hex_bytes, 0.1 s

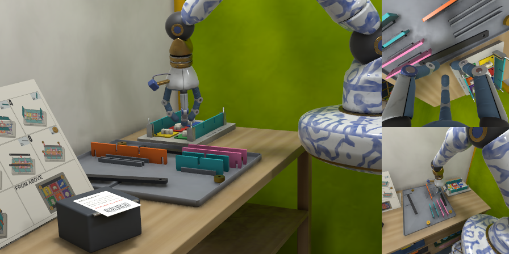R -34 377 1664, -1 99 17, -10 -17 98, 28, tips 0 -22 146, 19 11 146, -19 11 146. Base. Camera 1286, -1 24 97, 100 4 0

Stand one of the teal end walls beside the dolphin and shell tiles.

79F6B37C97F77B9974CD8800800800800800800800800800800800800
